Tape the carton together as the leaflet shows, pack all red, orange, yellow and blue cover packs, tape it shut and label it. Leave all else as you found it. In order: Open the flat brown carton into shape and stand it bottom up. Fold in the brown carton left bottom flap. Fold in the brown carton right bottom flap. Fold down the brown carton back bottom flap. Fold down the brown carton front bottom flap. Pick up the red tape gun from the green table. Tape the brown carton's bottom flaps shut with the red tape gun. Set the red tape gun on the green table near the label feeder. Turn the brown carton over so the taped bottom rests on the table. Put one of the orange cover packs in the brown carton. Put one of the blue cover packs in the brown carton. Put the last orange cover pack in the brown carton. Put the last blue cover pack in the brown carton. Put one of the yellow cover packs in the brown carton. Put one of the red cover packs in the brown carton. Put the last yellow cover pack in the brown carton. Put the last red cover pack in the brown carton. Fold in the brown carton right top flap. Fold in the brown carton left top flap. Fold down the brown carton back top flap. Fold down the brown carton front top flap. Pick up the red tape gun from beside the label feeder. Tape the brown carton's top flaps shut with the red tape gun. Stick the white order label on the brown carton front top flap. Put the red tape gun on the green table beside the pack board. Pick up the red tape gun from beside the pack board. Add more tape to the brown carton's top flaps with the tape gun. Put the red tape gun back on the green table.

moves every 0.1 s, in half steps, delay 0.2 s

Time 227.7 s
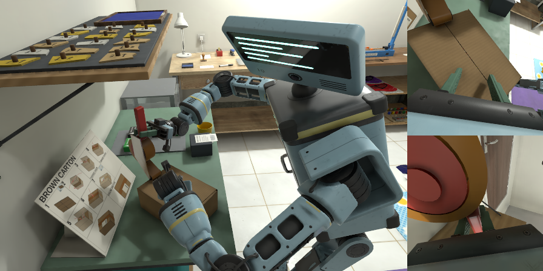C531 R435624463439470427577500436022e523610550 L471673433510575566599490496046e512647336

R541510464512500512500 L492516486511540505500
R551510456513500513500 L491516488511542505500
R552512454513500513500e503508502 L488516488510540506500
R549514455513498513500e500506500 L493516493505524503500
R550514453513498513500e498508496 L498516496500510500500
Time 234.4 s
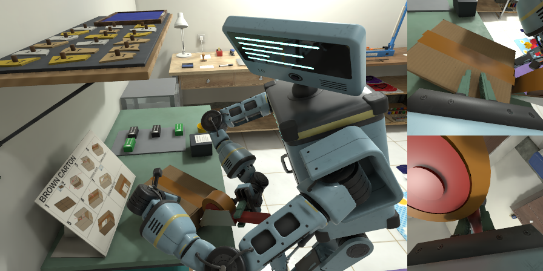C531 R519658391457485411543584465023e508635502 L468674429532566568590501457020e509646342

R453438539472502469500e504484554
R461442532473500472500e505486545
R495452504483500482500e500496507
R525458478493500493500e493500472
R526450476498500496500e490490470
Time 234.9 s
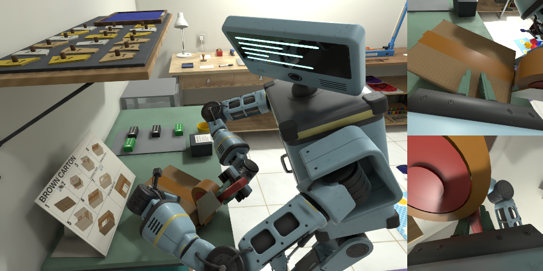C531 R510644399451477416562559448022e509632513 L468674429532566568590501457020e509646342

R509438489498500496500e488474488
R500456500498500499500e492476498
R499484502e498490499
R498498499e500498500
hold
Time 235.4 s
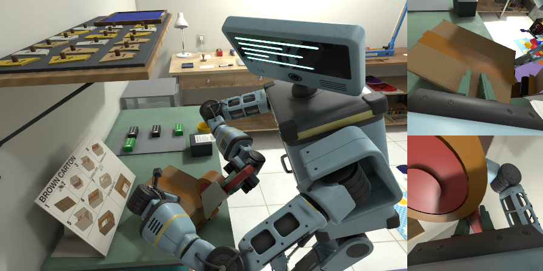C531 R513633396450476416564555446022e507629510 L468674429532566568590501457020e509647342

hold
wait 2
R499500502
hold
hold
R498500499
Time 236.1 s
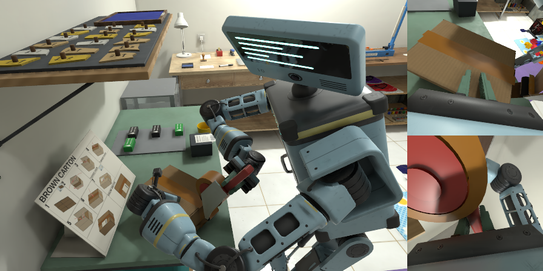C531 R513634396450476416564555446022e507629510 L468674429532566568590501457020e509646342

hold
R494482510
R483448532
R471436555502500504500
R463446576504500505500e517428595
R459462585506500506500e532434604
R457464589505500508500e547442611
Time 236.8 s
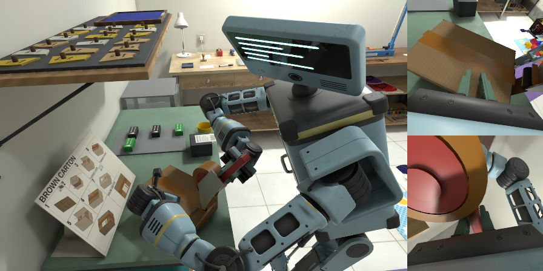C531 R509624405451476416563556447022e508618523 L468674429532566568590501457020e509646342

R457466589505500508500e559452609
R457466589505500508500e570456604
R465474568506500506500
R483488532
R494498506
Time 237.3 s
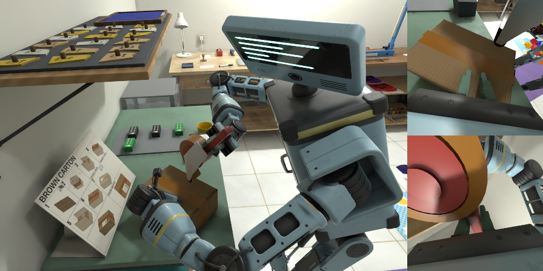C531 R498615428452477415560562449022e523605550 L468674429532566568590501457020e509646342

hold
hold
hold
R486512541497500505500 L493476481
R475526583494500510500 L485434467
